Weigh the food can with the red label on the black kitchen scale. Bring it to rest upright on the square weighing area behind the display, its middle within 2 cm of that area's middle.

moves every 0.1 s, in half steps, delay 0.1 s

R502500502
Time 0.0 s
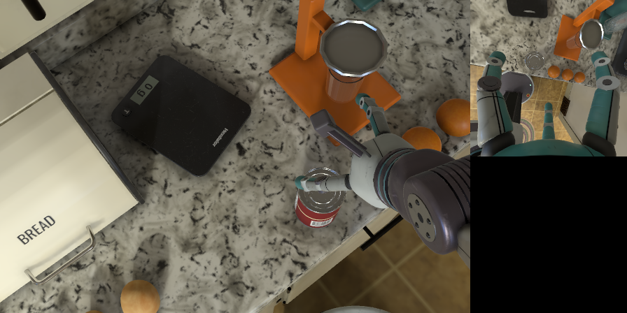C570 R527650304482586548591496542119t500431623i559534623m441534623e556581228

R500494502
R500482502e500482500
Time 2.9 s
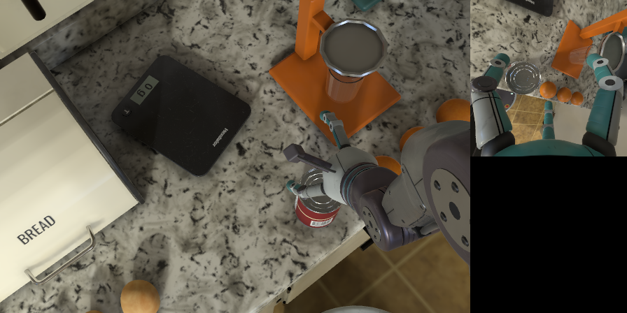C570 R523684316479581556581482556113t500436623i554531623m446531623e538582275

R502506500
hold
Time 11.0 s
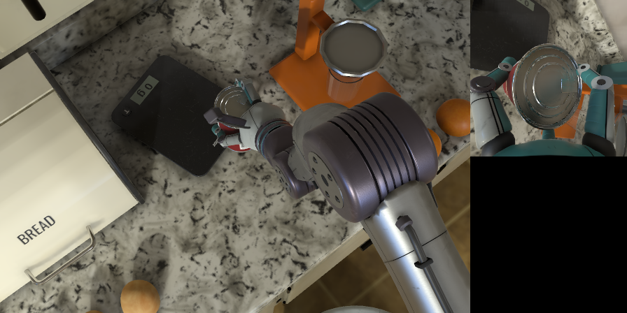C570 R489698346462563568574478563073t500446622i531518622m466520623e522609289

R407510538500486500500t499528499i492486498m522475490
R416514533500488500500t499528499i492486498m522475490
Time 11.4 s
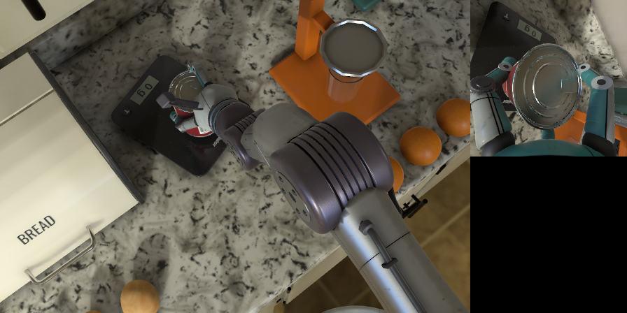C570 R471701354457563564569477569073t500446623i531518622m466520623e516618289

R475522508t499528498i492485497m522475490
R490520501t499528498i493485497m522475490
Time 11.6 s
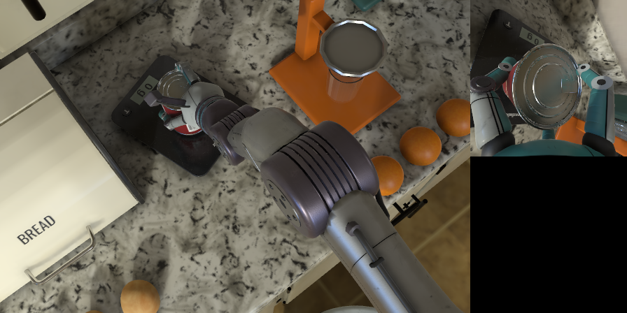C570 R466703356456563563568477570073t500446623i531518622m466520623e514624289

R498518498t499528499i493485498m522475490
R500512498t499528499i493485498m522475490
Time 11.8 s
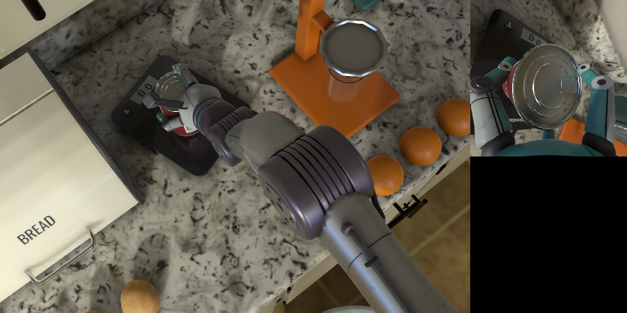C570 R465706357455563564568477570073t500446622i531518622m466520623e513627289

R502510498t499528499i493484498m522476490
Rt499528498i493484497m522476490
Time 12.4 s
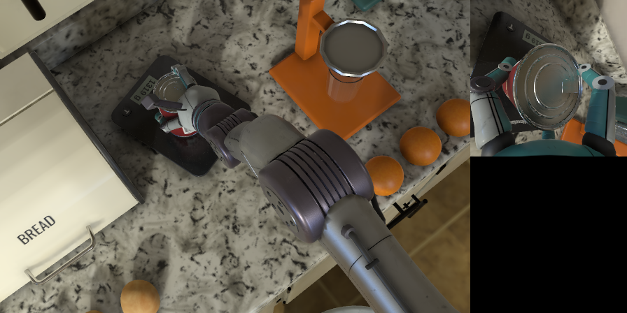C570 R465706356455563563568478570073t500446622i532518622m466520622e512629289

Rt500498500i502501500m498501500
Rt500496500i503502500m497502500
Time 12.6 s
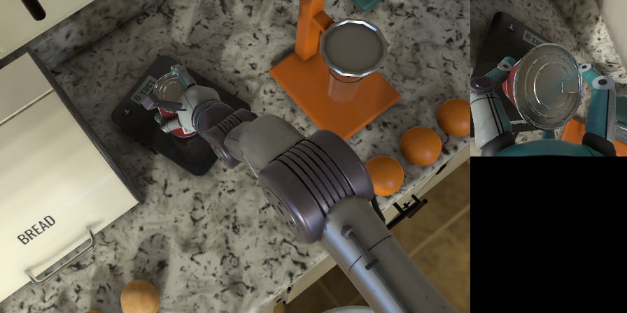C570 R465706356455563563568478570077t500444622i533519622m465520623e512629289

Rt500493500i513507500m488507500
Rt500484499i526515500m475514499
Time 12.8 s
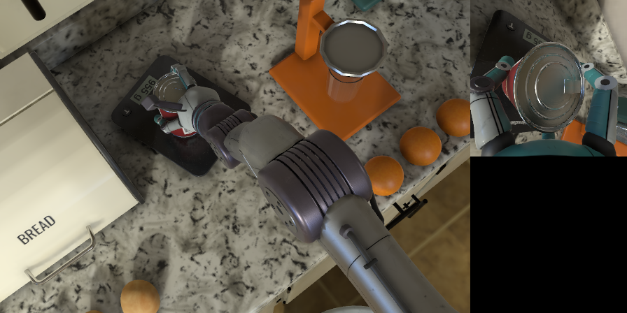C570 R465707356455563563568478570082t500442622i536521622m463521623e512629289

Rt500489500i529517497
Rt500496501i517510499m486508499
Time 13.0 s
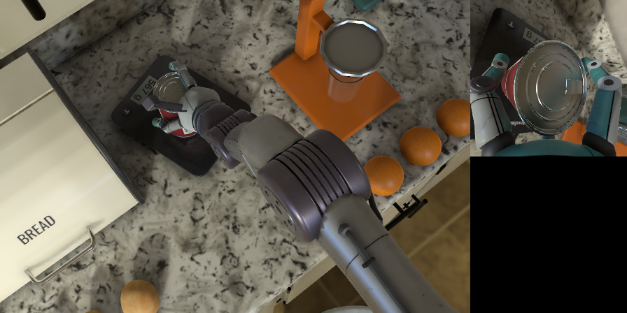C570 R465707356455563563567478570111t500432622i551529624m449530624e513629289

R504498499t500500501i504502500
hold
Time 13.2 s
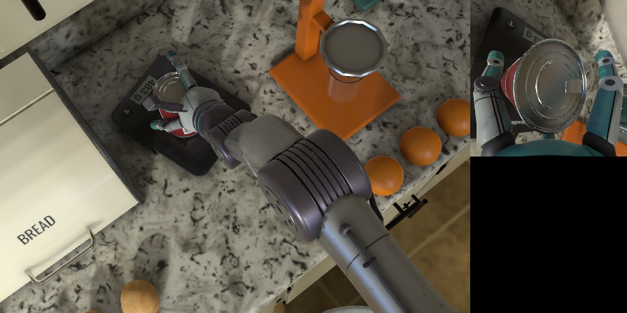C570 R465707356455563563567478570119t500430623i563536621m440535622e513629289

Rt500501500i497498501
hold
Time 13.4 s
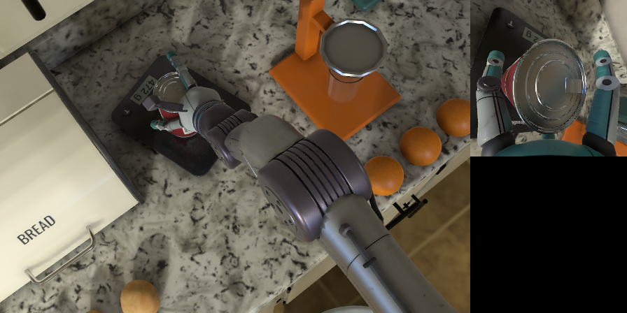C570 R465707356455563563568478570119t500430623i561535623m440535623e513629289

R505492495
R508480489
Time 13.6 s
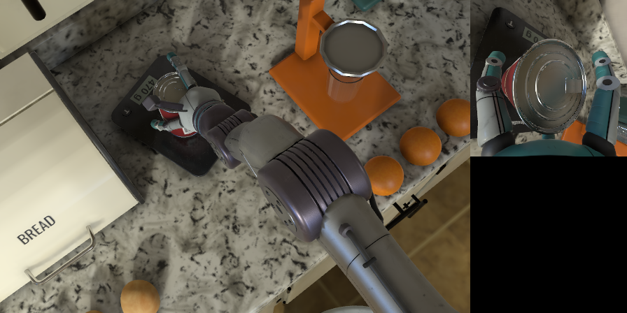C570 R465707356455563563568478570119t500431623i560534623m440535623e513629289

R515462480502498500500
R526444468
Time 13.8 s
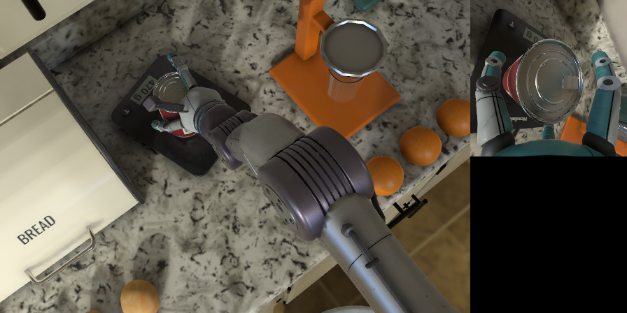C570 R466705355455563563567477570119t500431623i560534623m440535623e513627289

R534432455502500502500
R542422445505500503500
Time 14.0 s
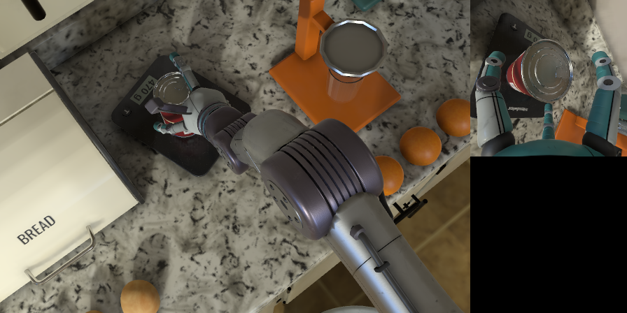C570 R468699351455562564567477571119t500431623i560534623m440535623e513620288

R544422443505500505500
R544428445505500503500
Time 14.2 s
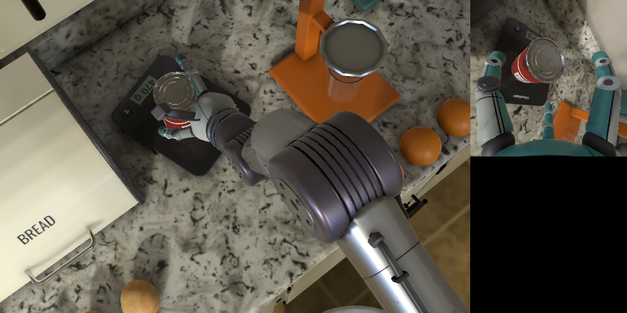C570 R473691345454560565567476570119t500431623i560534623m440535623e515610285

R536444456505500503500
R528460470
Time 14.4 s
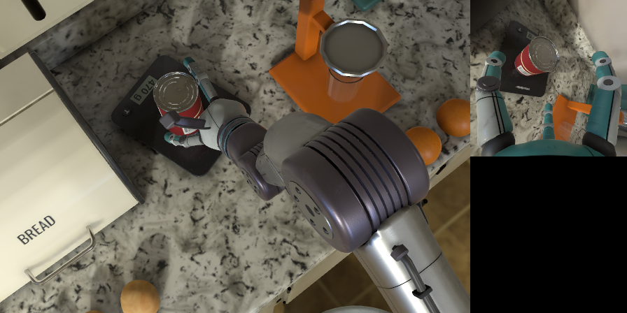C570 R477684339453559566568476570119t500431623i560534623m440535623e518602282

R518476483
R509488493
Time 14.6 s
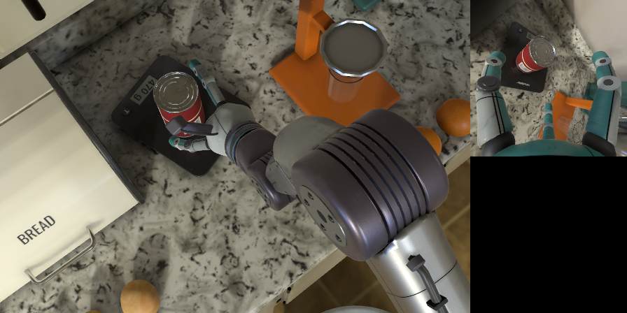C570 R479680336453558567568476569119t500431623i560534623m440535623e519597280

hold
hold
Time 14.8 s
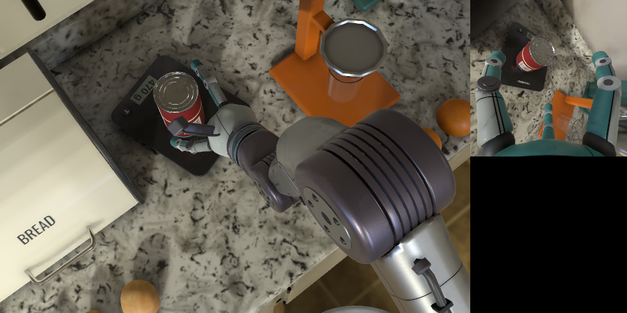C570 R479680336453558567568476569119t500431623i560534623m440535623e520596279

hold
R504500499
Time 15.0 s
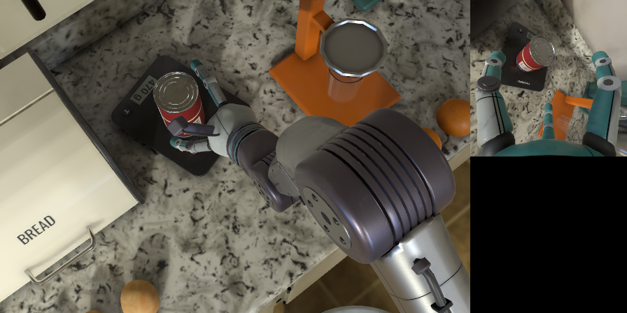C570 R479680336453558567568476569119t500431623i560534623m440535623e520596279

hold
hold
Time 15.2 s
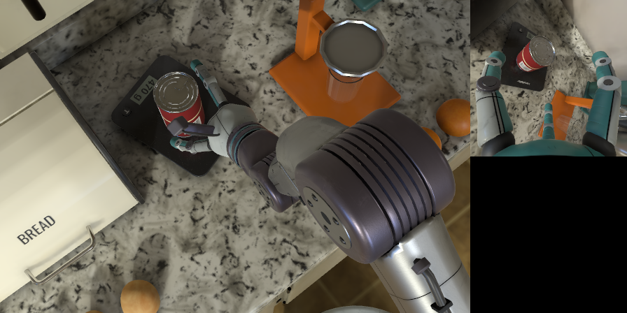C570 R479680336453558567568476569119t500431623i560534623m440535623e520596279

hold
hold
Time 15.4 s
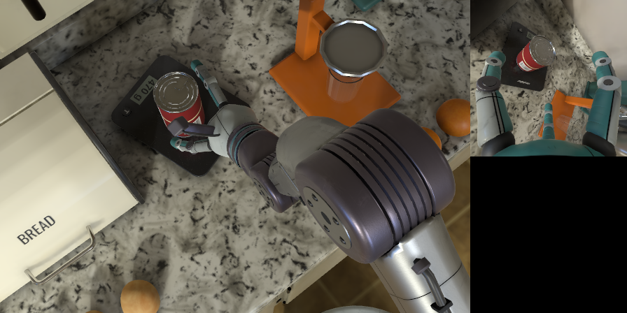C570 R479680336453558567568476569119t500431623i560534623m440535623e520596279

done
